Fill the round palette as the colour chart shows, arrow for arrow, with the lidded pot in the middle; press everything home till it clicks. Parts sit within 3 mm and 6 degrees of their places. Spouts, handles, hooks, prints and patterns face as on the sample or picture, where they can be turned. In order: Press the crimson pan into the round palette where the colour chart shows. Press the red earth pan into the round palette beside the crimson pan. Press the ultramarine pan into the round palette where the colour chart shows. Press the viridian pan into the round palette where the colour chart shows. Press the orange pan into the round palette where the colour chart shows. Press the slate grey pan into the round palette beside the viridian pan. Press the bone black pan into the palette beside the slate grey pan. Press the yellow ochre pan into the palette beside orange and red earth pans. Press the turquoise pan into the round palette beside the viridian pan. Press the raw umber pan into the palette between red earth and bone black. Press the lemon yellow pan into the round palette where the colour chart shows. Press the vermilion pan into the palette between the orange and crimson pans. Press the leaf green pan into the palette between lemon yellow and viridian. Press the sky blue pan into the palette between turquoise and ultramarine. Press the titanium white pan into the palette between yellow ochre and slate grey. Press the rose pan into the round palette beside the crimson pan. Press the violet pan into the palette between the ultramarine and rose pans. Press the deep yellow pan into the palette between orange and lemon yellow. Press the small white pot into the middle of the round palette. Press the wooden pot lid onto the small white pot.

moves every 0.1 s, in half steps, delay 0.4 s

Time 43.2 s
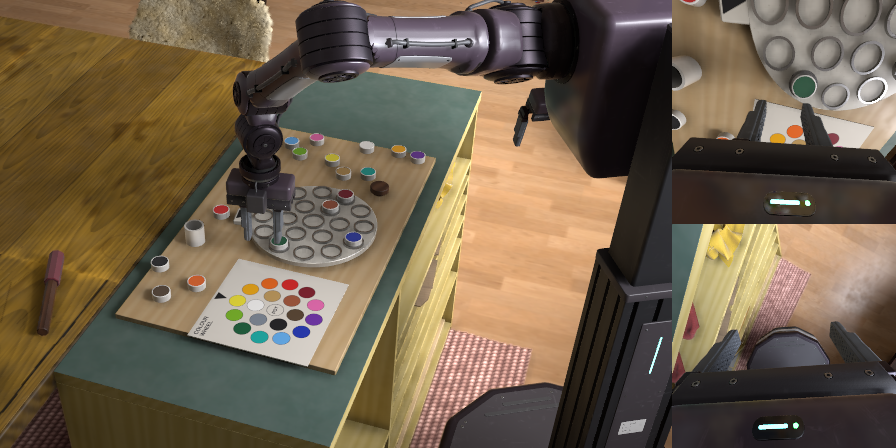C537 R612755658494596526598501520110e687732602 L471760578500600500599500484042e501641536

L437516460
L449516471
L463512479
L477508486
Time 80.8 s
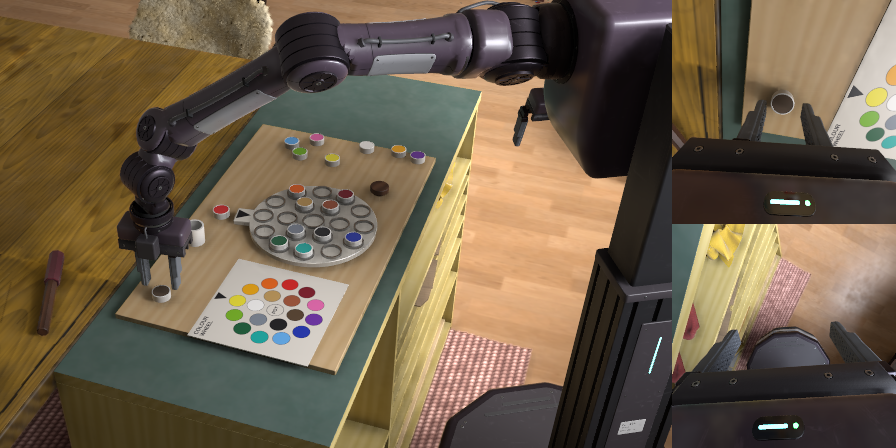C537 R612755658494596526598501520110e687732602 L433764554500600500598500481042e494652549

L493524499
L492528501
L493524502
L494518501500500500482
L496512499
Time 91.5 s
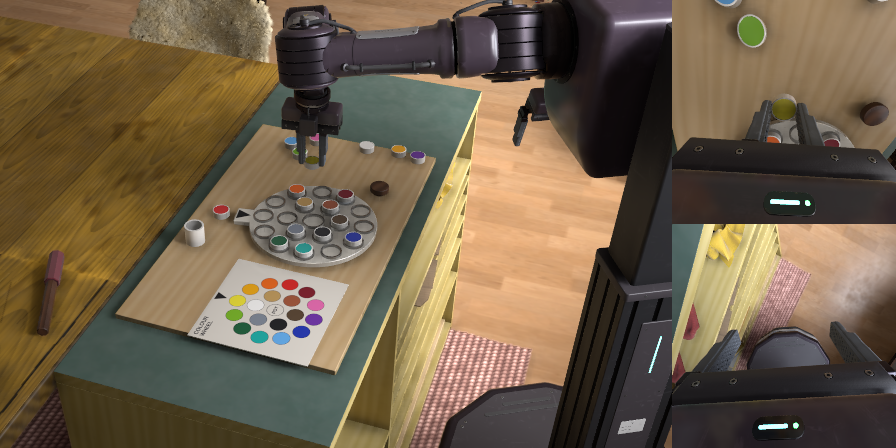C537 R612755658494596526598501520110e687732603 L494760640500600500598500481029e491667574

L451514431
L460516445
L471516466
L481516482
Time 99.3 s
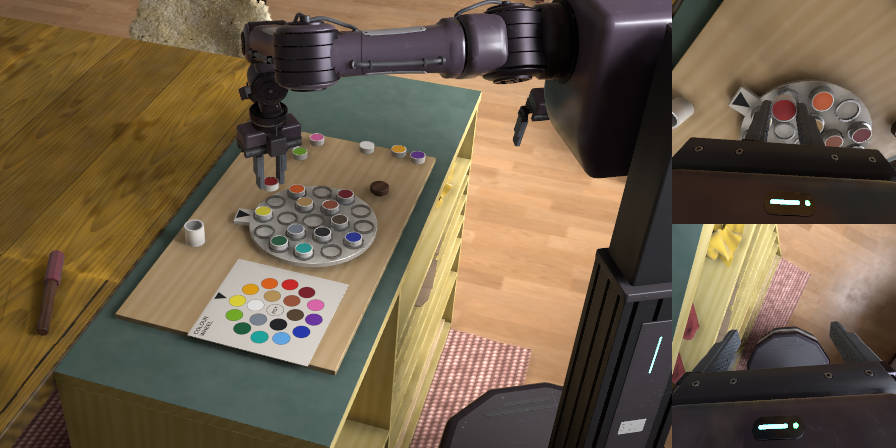C537 R612755658494596526598501520110e687732602 L478757620500600500591500541030e492659558

L524526509500510500500
L509518505
L500510503
hold
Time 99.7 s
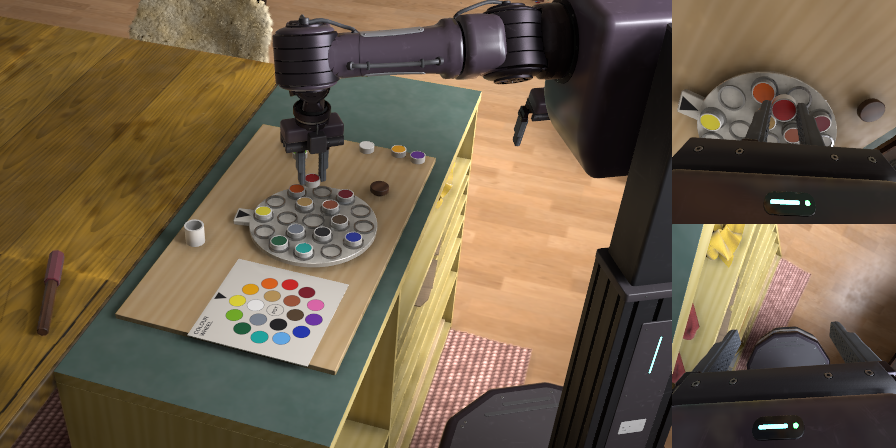C537 R612755658494596526598501520110e687732602 L497760626500600500596500527030e491661562

hold
L497508503
L497514503
L496516502
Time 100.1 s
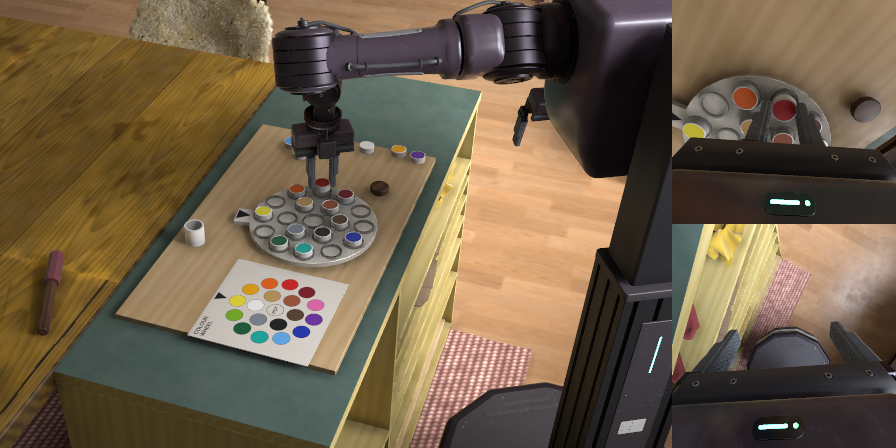C537 R612755658494596526598501520110e687732603 L500763627500600500597500522030e491663564

L496516502
L497520503
L497524503
L497524503
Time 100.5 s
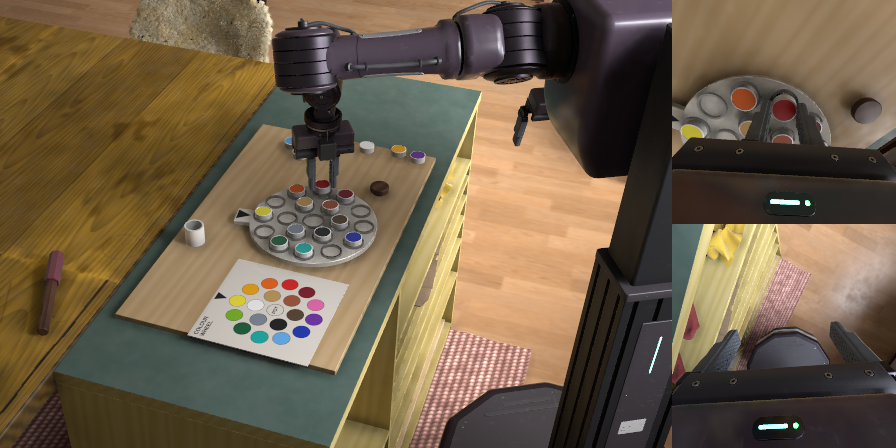C537 R612755658494596526598501520110e687732602 L500764627500600500597500523030e491664564

L496526502
L496518502
L496510502498500499510
L496506502500500500509
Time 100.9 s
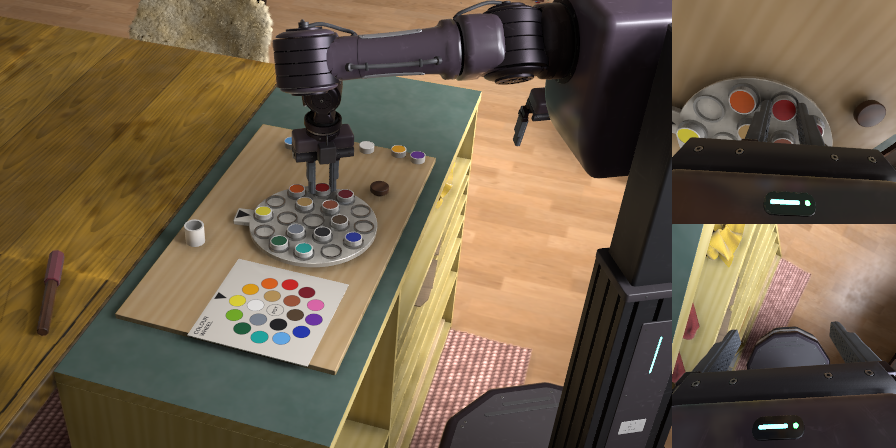C537 R612755658493596527598501520110e687732602 L500766627500600500597500523030e491664565

L497504503500500500500
hold
hold
hold
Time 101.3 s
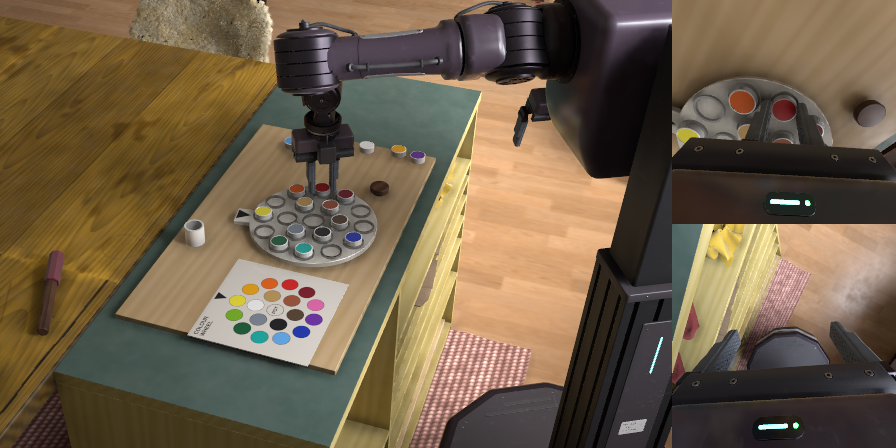C537 R612755658494596526598501520110e686732603 L500766627500600500597500523030e491664565

hold
hold
hold
L496490502
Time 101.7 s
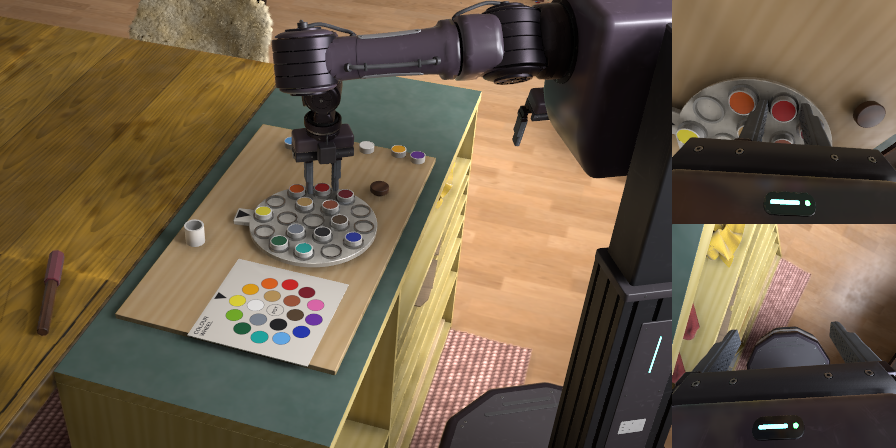C537 R612755658494596526598501520110e687732603 L500766627500600500597500523039e491664565

L495476506500500500503
L491478526500504500500
L484486547498506499500
L474496575498506499500
L467506595500506500500
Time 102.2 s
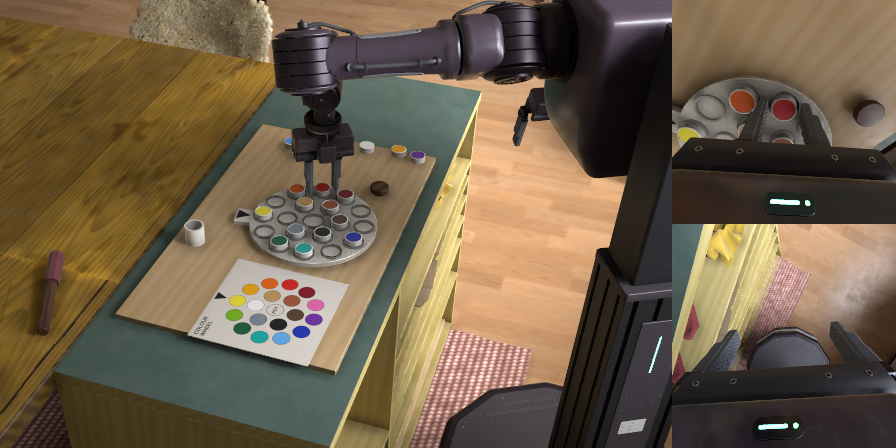C537 R612755658494596526598501520110e687732602 L500763627500600500597500523039e491663564

L467512602500506500500
L466516600500506500500
L471518588502506501500
L476518569500506503500
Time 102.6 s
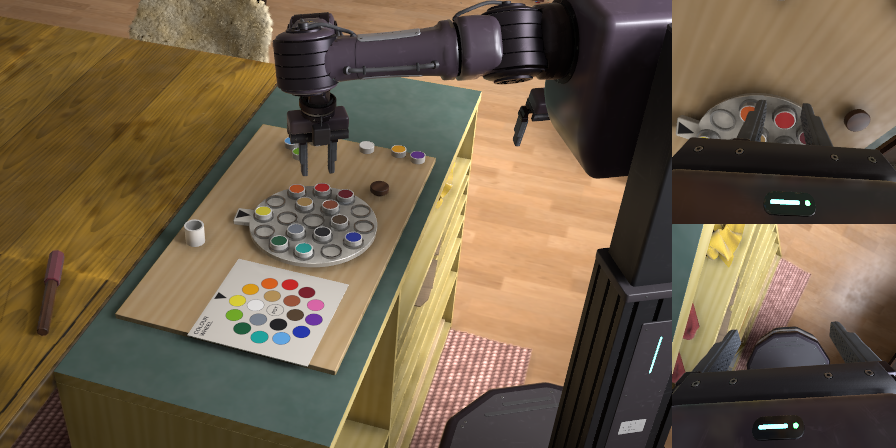C537 R612755658494596526598501520110e687732603 L496760639500600500598500519042e492670575

L482514547
L486510530500502500500
L490508515
hold
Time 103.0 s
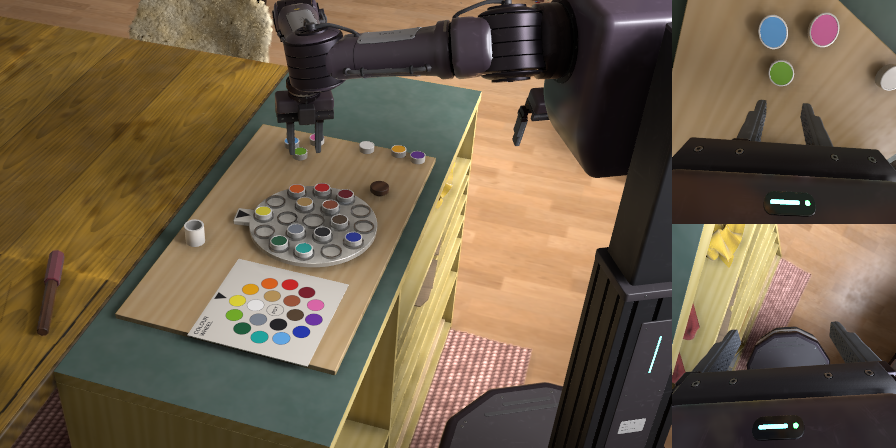C537 R612755658494596526598501520110e687732603 L490763659500600500599500514042e497677593

hold
L496518505
L496530505e495496491
L497530503
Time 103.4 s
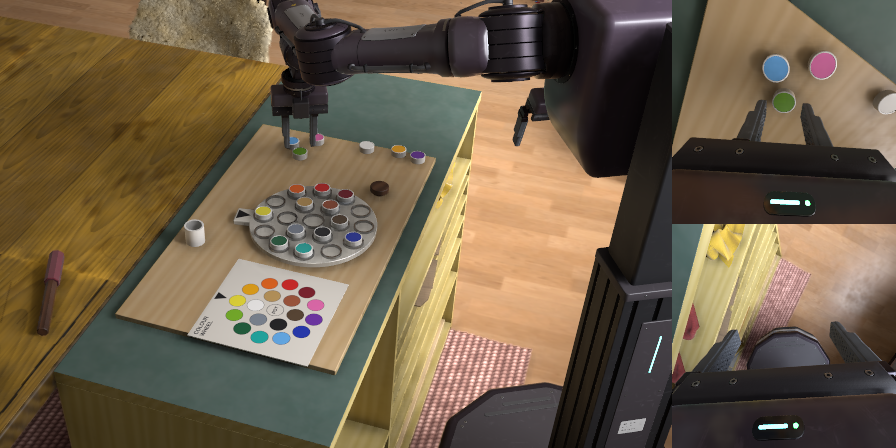C537 R612755658494596526598501520110e687732603 L488764664500600500599500512042e499678597

L496520505500500500482
L496514505
L496512505
hold
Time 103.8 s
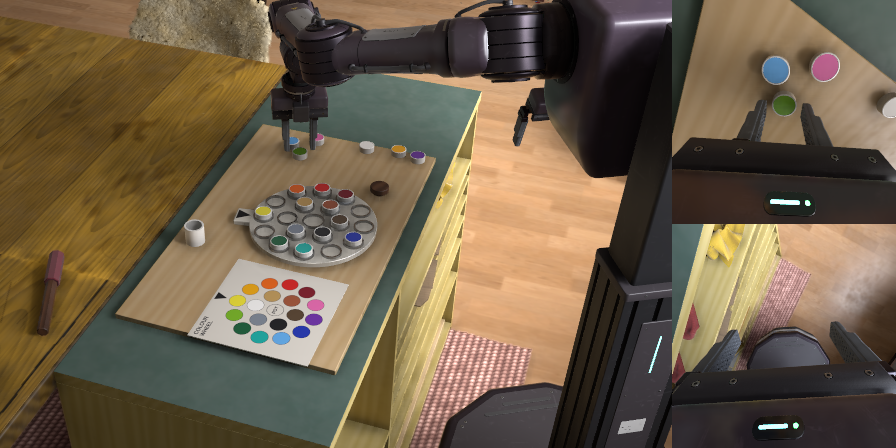C537 R612755658494596526598501520110e687732603 L488767664500600500599500512042e499678598

hold
hold
hold
L496508502500500500490
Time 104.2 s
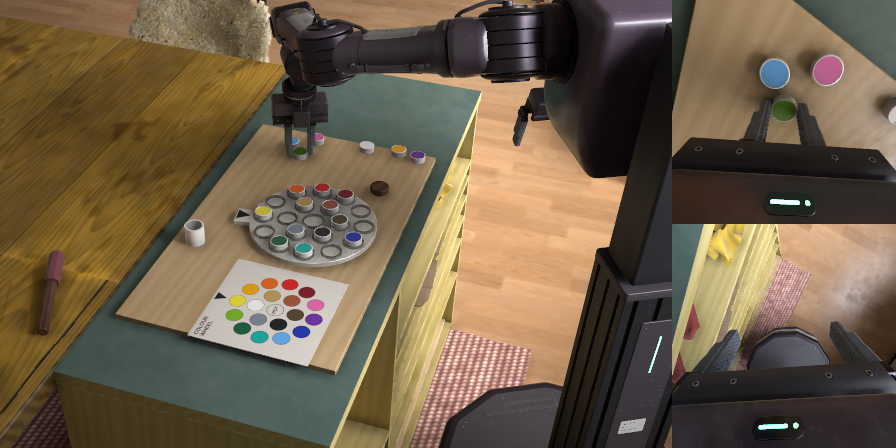C537 R612755658494596526598501520110e687732603 L488769664500600500599500512030e499679599

hold
hold
L496494502
L496480499
L491472482
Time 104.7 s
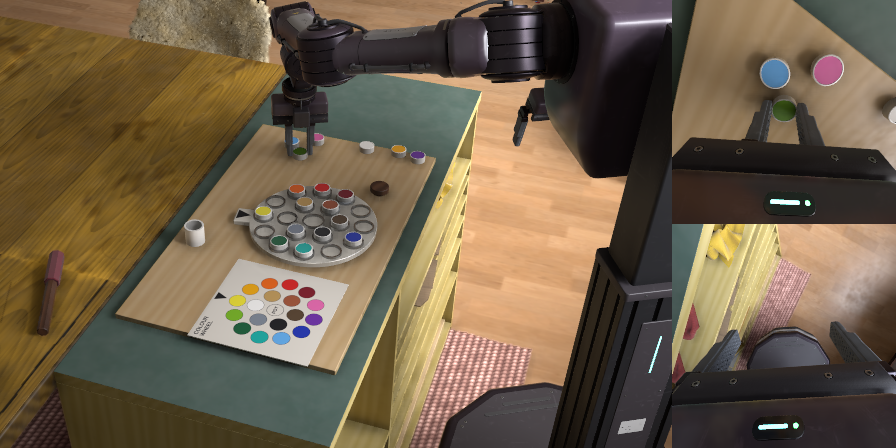C537 R612755658494596526598501520110e687732603 L488769664500600500599500512029e499679598

L488474459
L481476432
L478478414
L476482407
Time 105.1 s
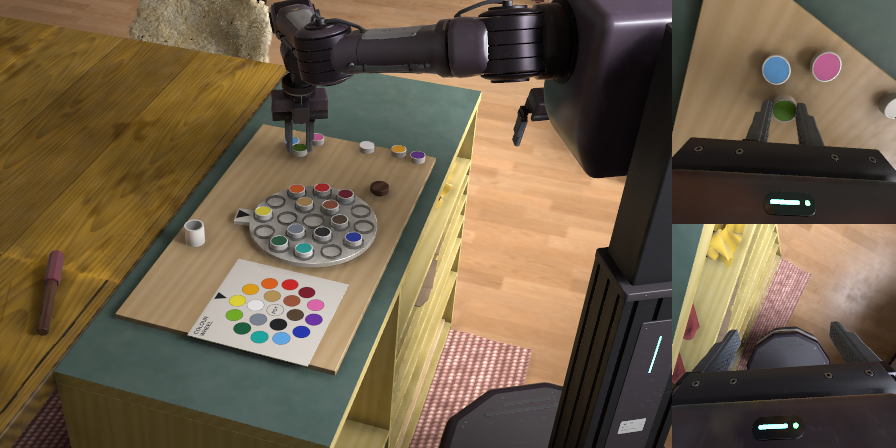C537 R612755658494596526598501520110e687732603 L488765662499600500599501512029e497677595

L476484407
L476488407
L476494407
L476500407
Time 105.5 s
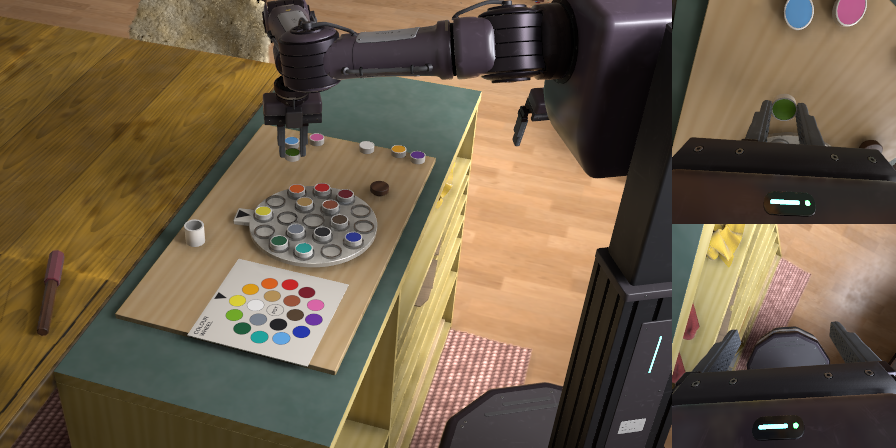C537 R612755658494596526598501520110e687732603 L484759644499600500599501512030e492670577

L474502406
L474508406
L476514407
L479522422
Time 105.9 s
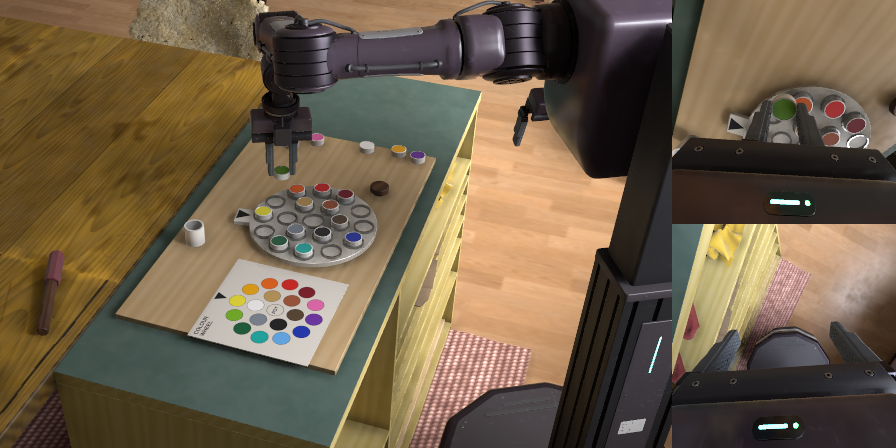C537 R612755658494596526598501520110e687732602 L480756622499600500599501512030e492659559

L483528439e519466456
L486530460498500499500
L489526478
L493518489
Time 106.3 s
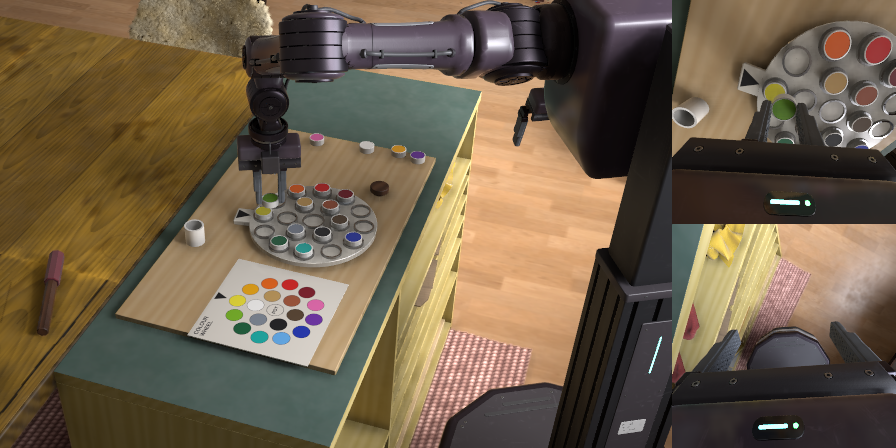C537 R612755658494596526598501520110e687732602 L476758604500600500599500512030e494650549

hold
hold
hold
hold
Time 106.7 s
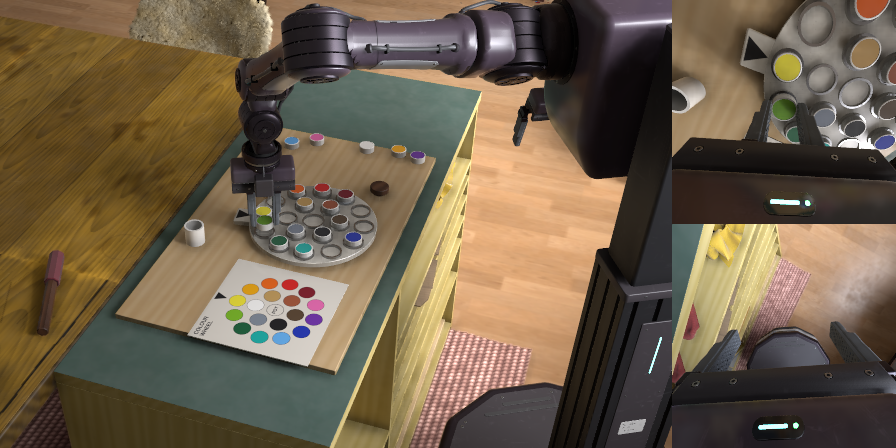C537 R612755658494596526598501520110e687732602 L474763595500600500599500512030e495648546

L494508501
L496514499
L497516500
L496516502
L496520502
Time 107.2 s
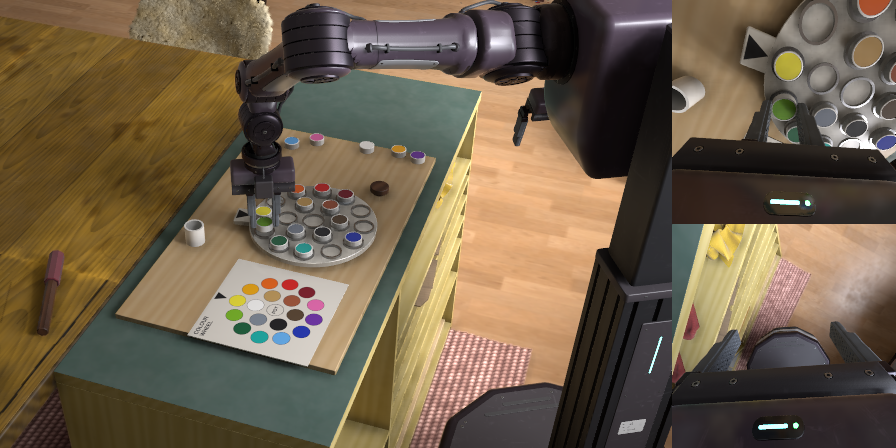C537 R612755658494596526598501520110e687732602 L474763595500600500599500512030e495648546

L496524502
L496524502
L496526502
L496518502
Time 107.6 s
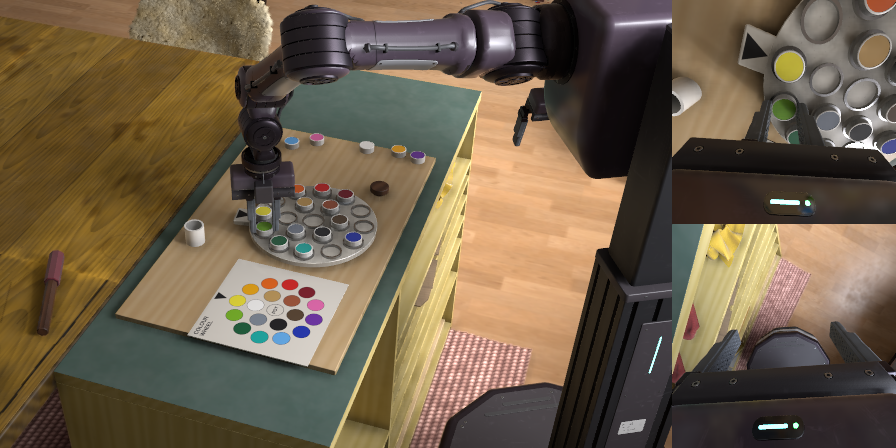C537 R612755658494596526598501520110e687732602 L474766595500600500599500512030e495649547

L496510502500500500512
L496506502
L496504502
hold
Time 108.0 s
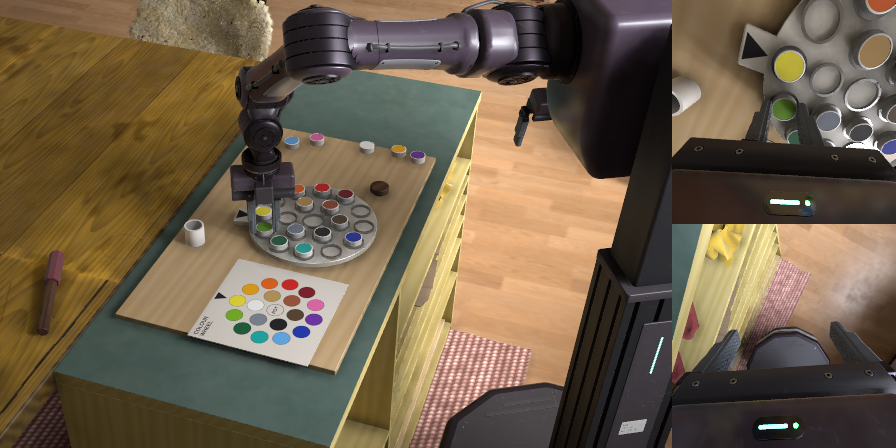C537 R612755658493596526598501520110e686732603 L474766595500600500599500513030e495649547

hold
hold
hold
hold
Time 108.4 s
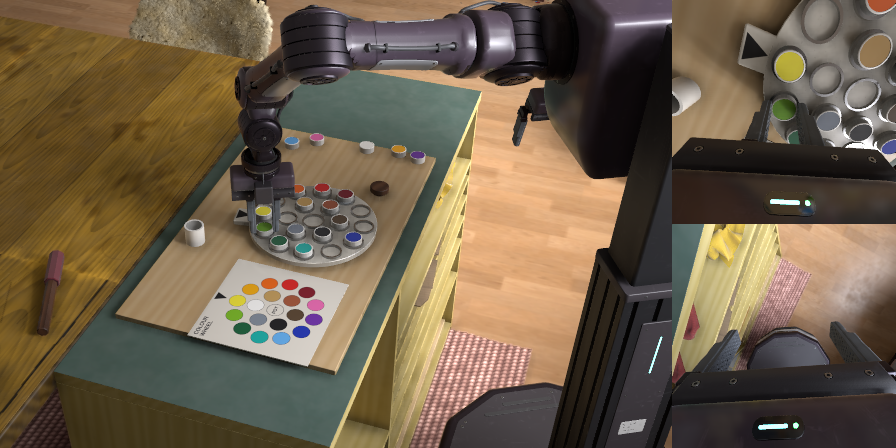C537 R612755658494596526598501520110e686732603 L474766595500600500599500513040e495649547

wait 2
L497490503
L496478507
L499478523
L504484545
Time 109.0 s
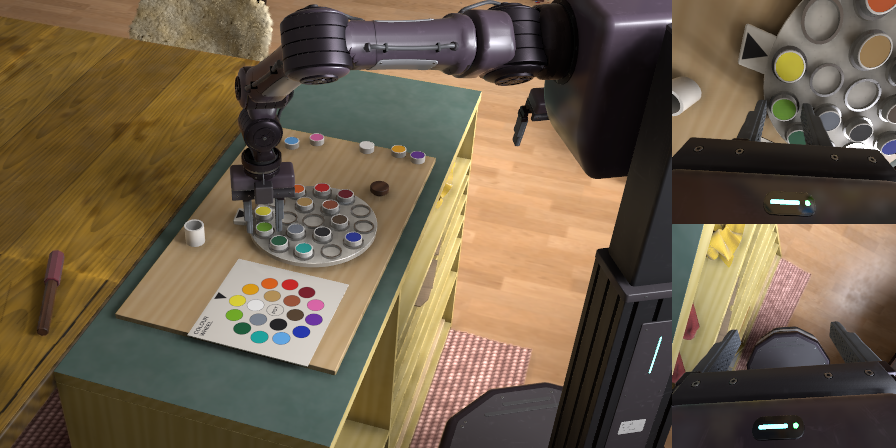C537 R612755658494596526598501520110e687732602 L474766595500600500599500513042e495649547

L505490572
L507496592
L508500600
L508504600
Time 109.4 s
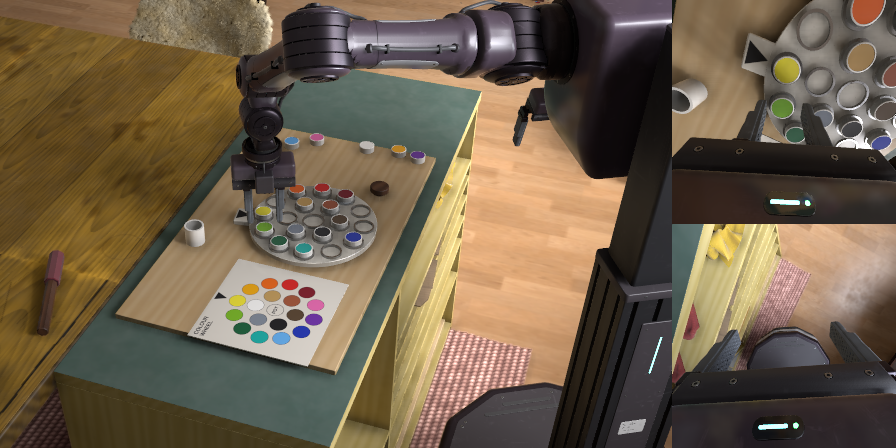C537 R612755658494596526598501520110e687732602 L475760600500600500599500513042e495649547

L509506599
L511508600
L509512599
L508514600e506530570
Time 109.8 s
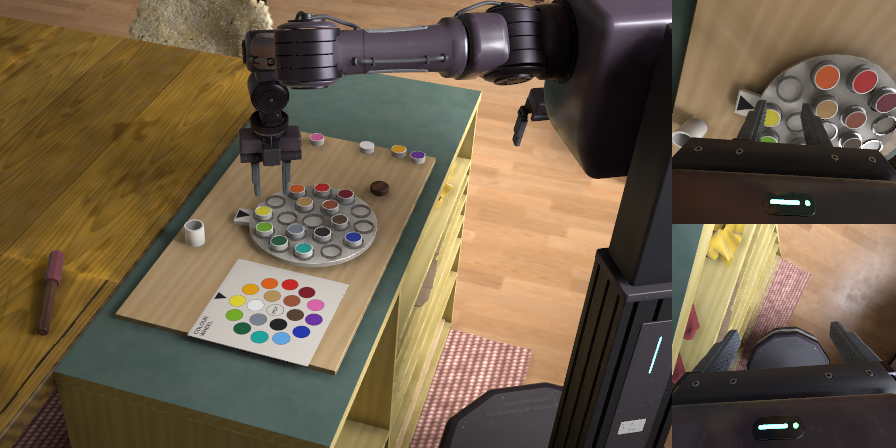C537 R612755658494596526598501520110e687732602 L477759618500600500599500513042e492656555

L509514601
L509514601
L509516599
L509516599
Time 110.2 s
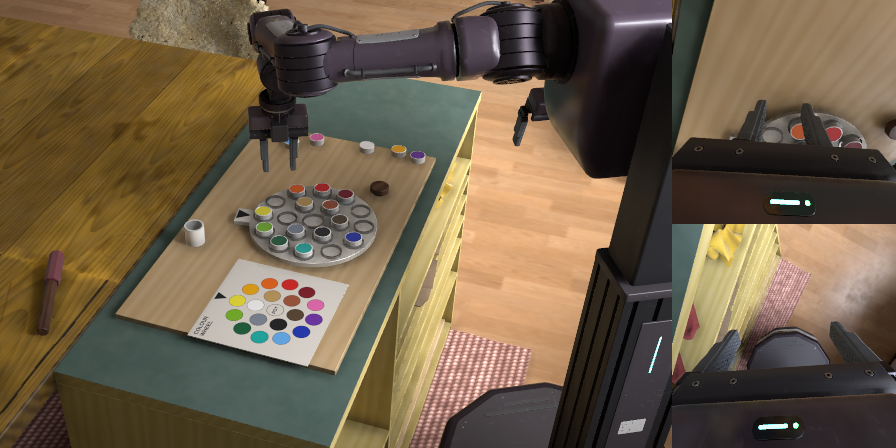C537 R612755658494596526598501520110e687732602 L480761642500600500599500513042e492670577

L506516586
L502514569
L497510547
L496508530
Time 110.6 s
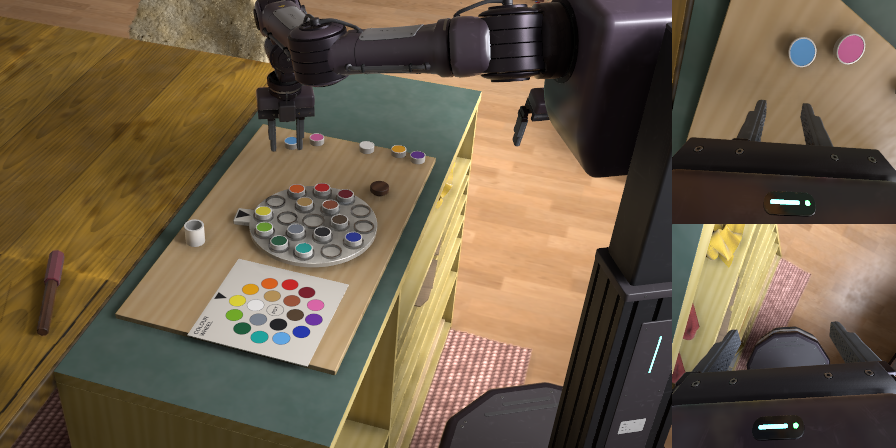C537 R612755658494596526598501520110e687732602 L482762661500600500599500512042e496675593

L494508516
hold
L495506506
hold
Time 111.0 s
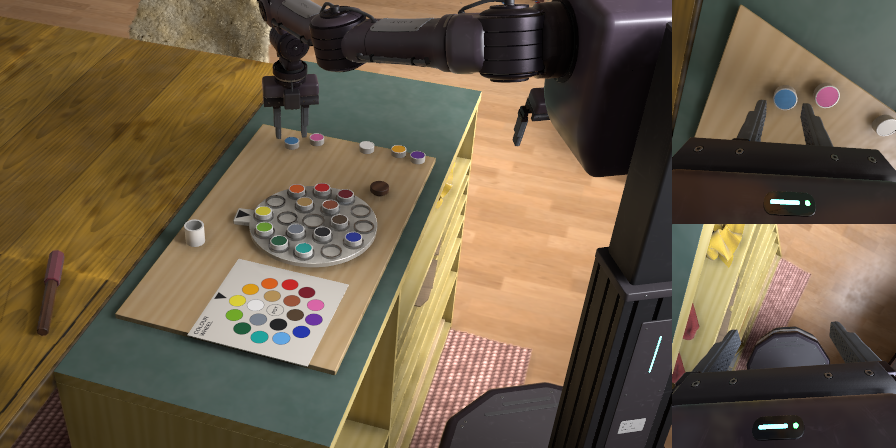C537 R612755658494596526598501520110e687732603 L483764674500600500599500513042e505677610

L495508506
L495518506
L495530506
L495530506
L496522507500500500482
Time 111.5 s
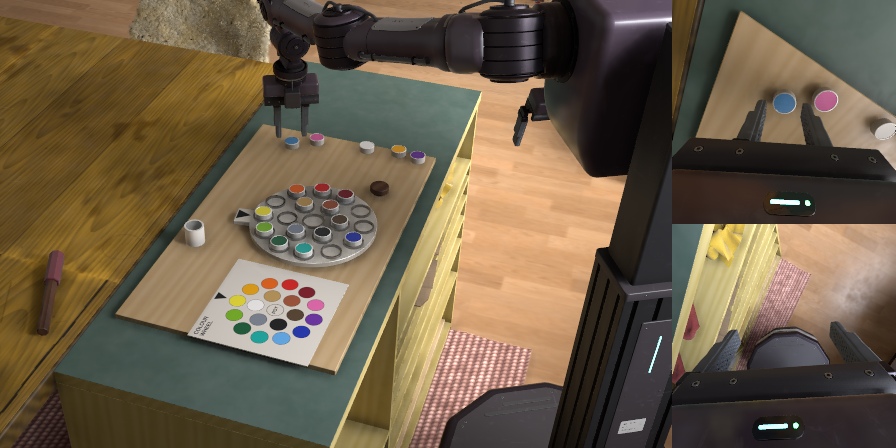C537 R612755658494596526598501520110e687732603 L483764674500600500599500513042e506678611

L496516507
L495512506
hold
hold
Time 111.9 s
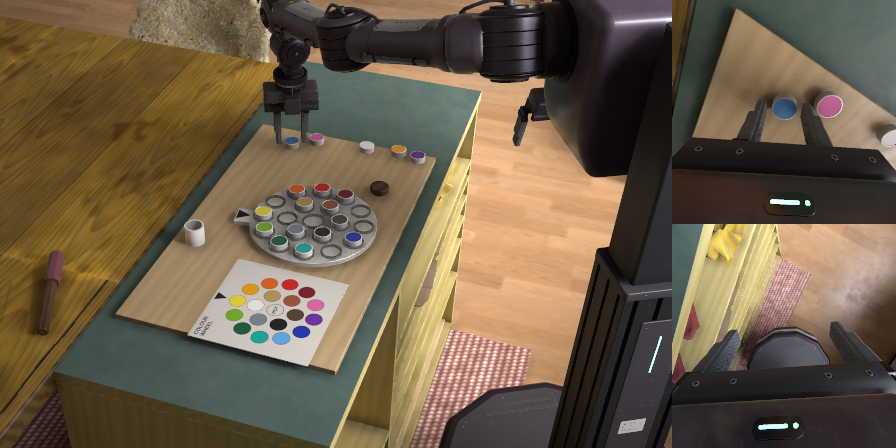C537 R612755658494596526598501520110e687732603 L483768674500600500599500513042e507679612

hold
hold
hold
hold
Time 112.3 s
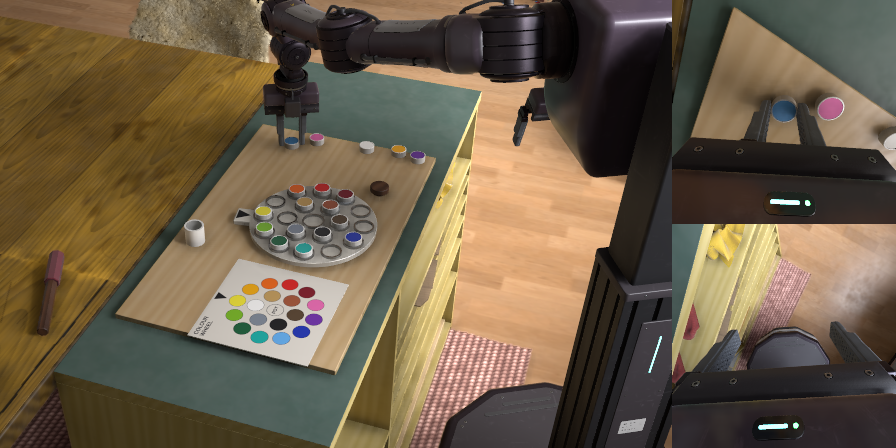C537 R612755658494596526598501520110e687732603 L483769674500600500599500513030e507680612

L495508506500500500490
L495504506
L496494505
L497480500
L500474482498502499500
L505474457
L511476431498502499500
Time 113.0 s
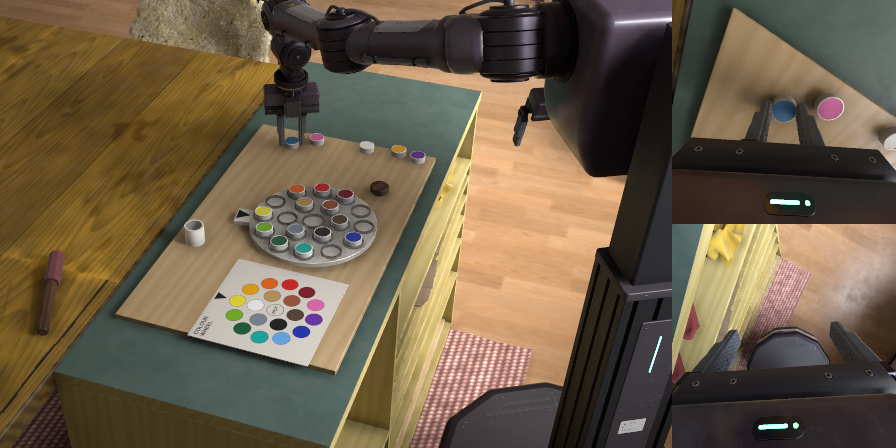C537 R612755658494596526598501520110e687732603 L484769674499600500599501512030e507679611

L515478411500504497500e445468384
L519480402500504497500
L522484401498504499500
L521486403
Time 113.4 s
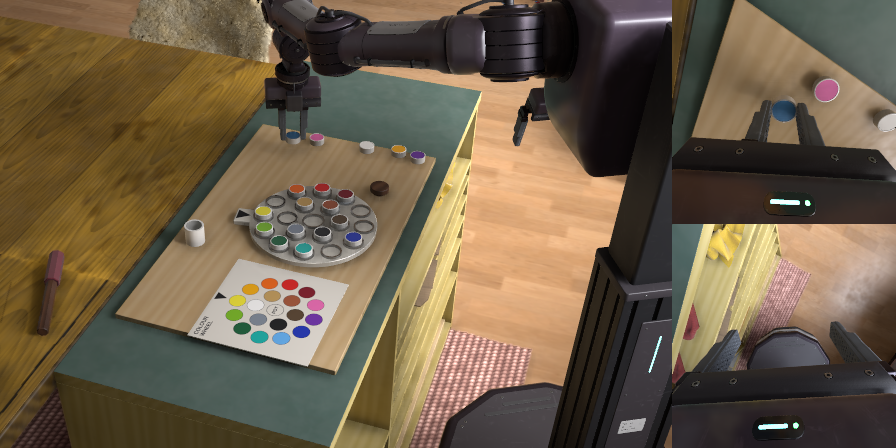C537 R612755658494596526598501520110e687732602 L485763669499600500599501512030e501677603

L521488403500502497500
L521490403500504497500
L519492402
L518496403498504499500
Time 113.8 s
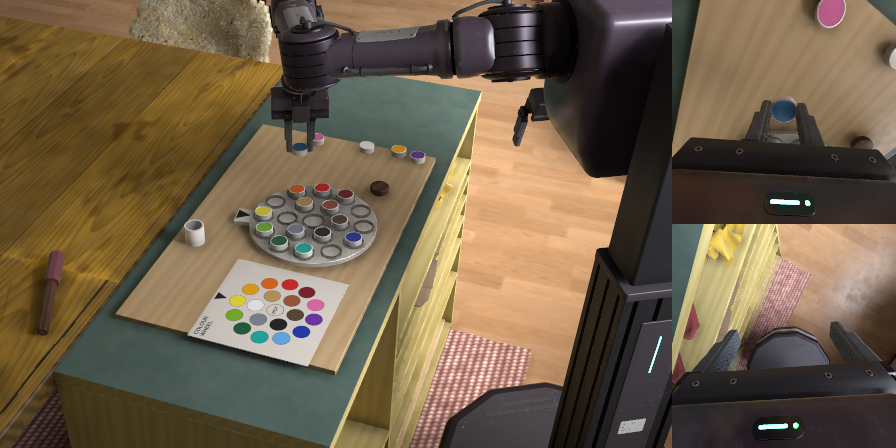C537 R612755658494596526598501520110e687732602 L489757648499600500600501509030e492671580

L518502403
L519506402500502497500e529434415
L518508403500502497500
L518512403500504500500
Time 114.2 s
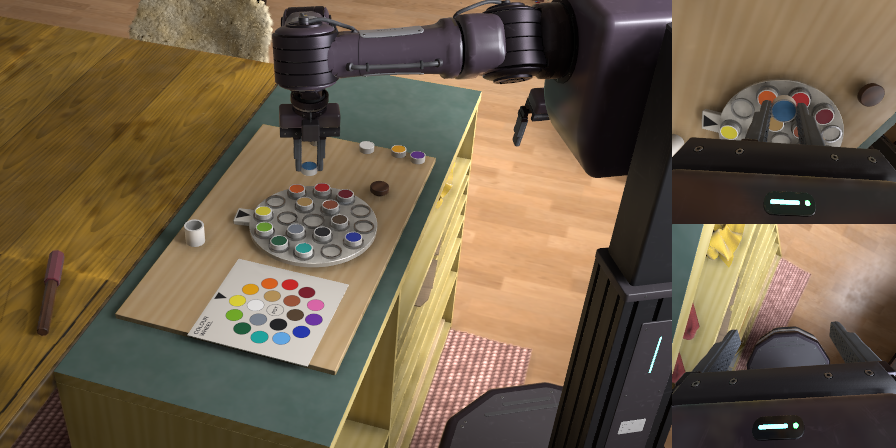C537 R612755658494596526598501520110e687732602 L495754623499600500600501507030e492656555

L518518406500504500500
L515524419
L510530438498502499500
L503536459
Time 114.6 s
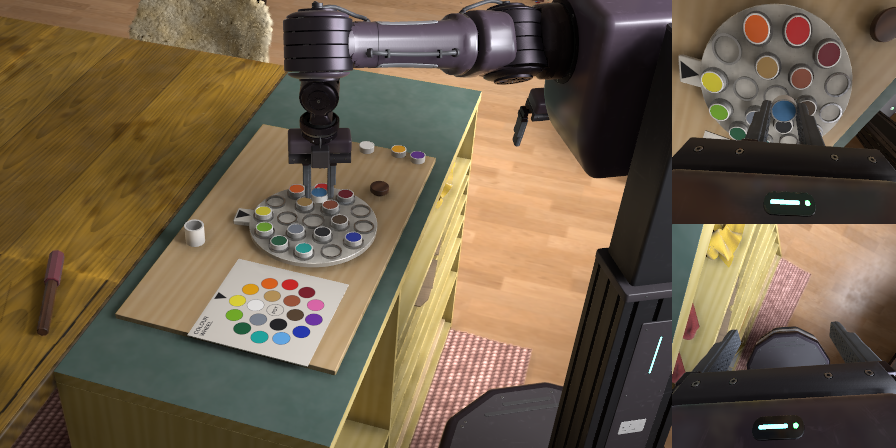C537 R612755658494596526598501520110e687732602 L500754601500600500600500505030e499643541

L502538476500502500500
L499526489
hold
hold
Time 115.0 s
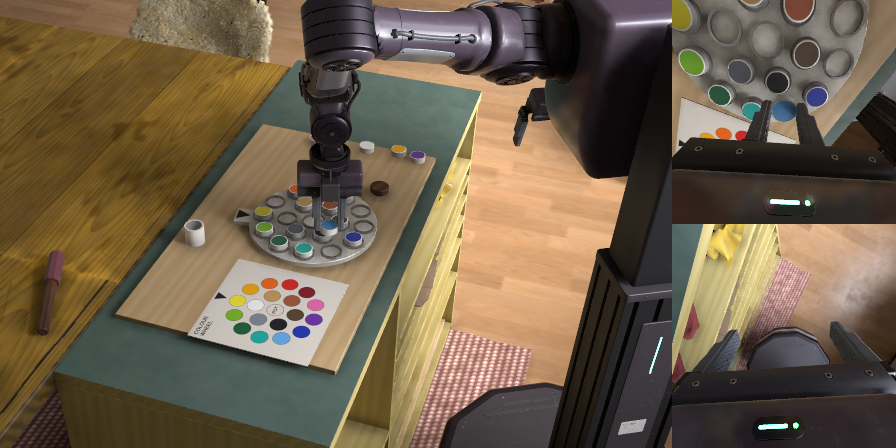C537 R612755658494596526598501520110e687732602 L504758585500600500600500503030e502637536

hold
L497508503
L497514503
L496516502
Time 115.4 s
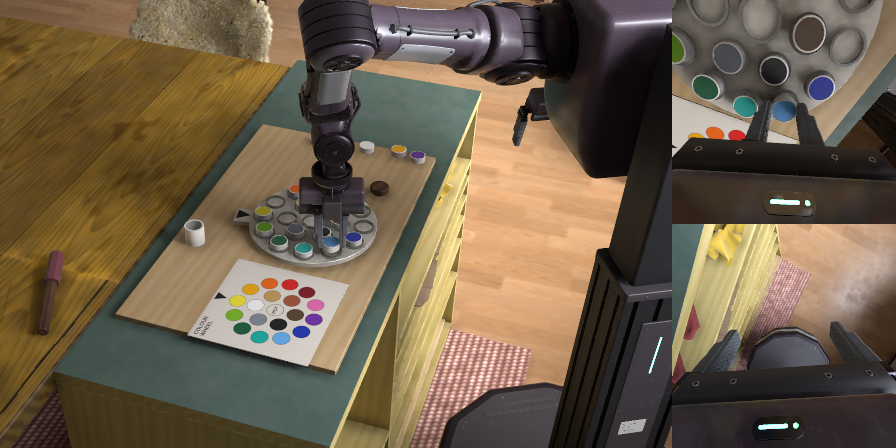C537 R612755658494596526598501520110e687732602 L505763581500600500600500502030e502637536

L496516502
L497520500
L496524502
L496524502
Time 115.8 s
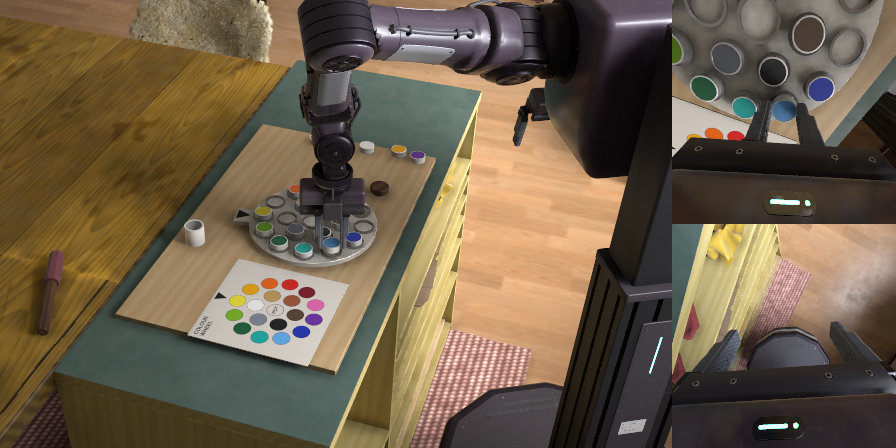C537 R612755658494596526598501520110e687732602 L505764582500600500600500502030e502638537

hold
L496518502
L496510502498500499510
L496506502500500500509
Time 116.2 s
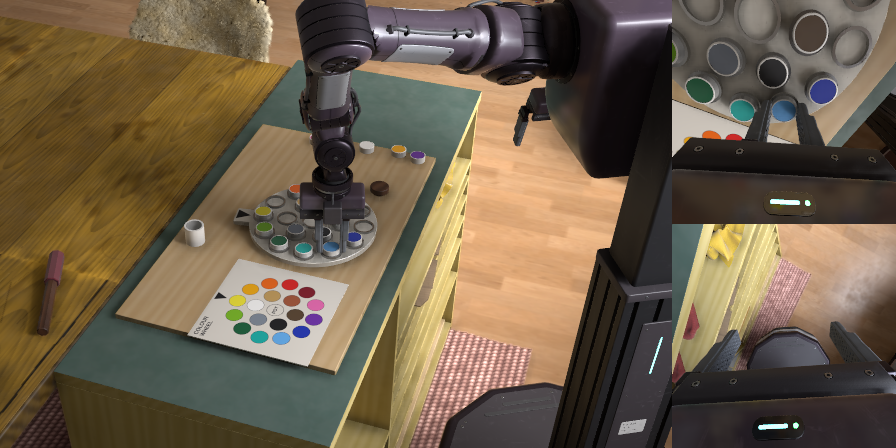C537 R613755658493596526598501520110e687732603 L505766581500600500600500502030e501639538

L497504503e511490483
hold
hold
hold
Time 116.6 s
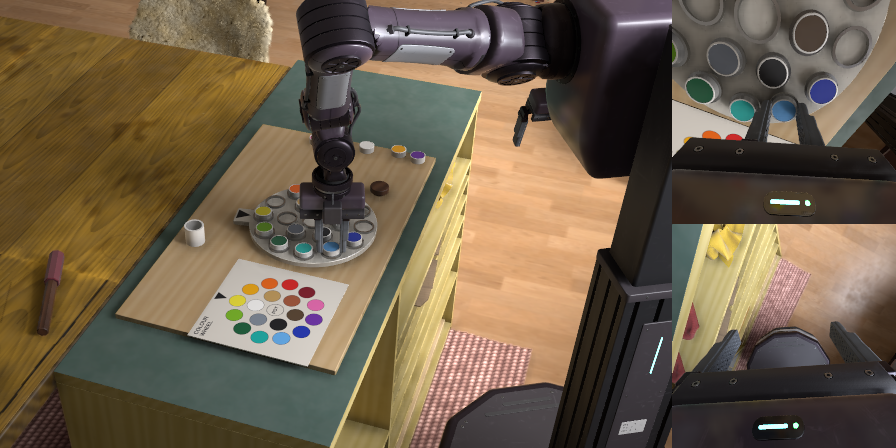C537 R612755658494596526598501520110e686732603 L505766581500600500600500502030e501639538

L497502500
hold
hold
hold
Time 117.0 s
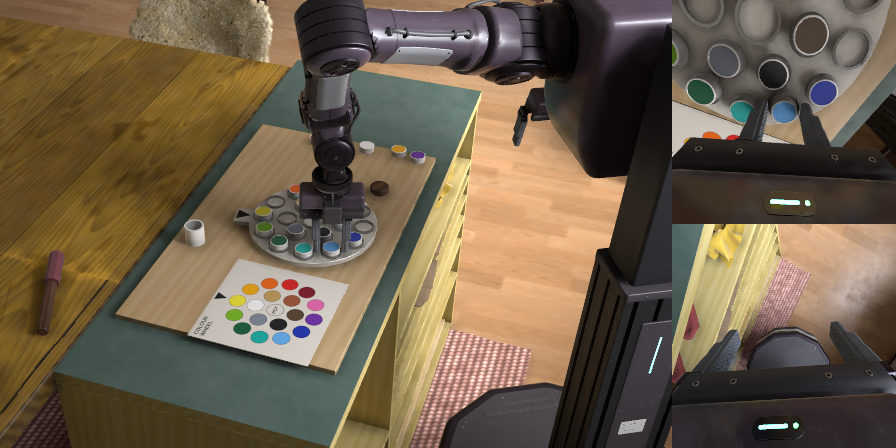C537 R612755658494596526598501520110e687732602 L505766582500600500600500502039e501639537

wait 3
L498504499
hold
hold
L497504503
L497502503
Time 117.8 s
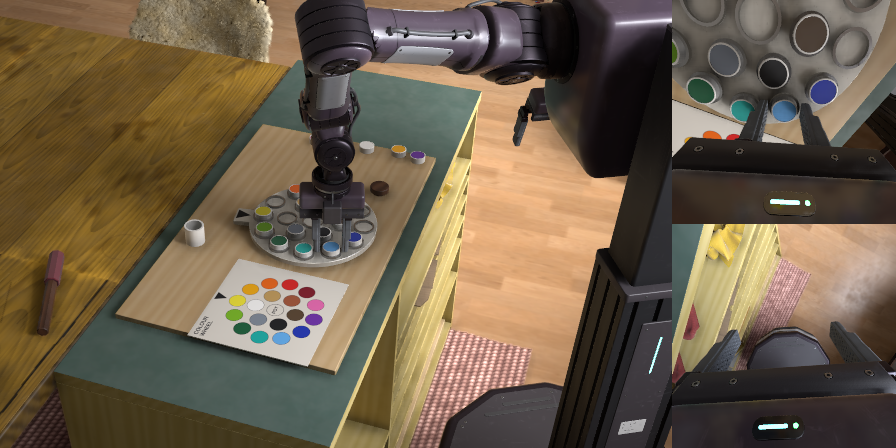C537 R612755658494596526598501520110e687732602 L505766581500600500600500502039e501639537

L497490503
L498478506498502499503
L501474524
L507476545500504500500
L514482571500506500500
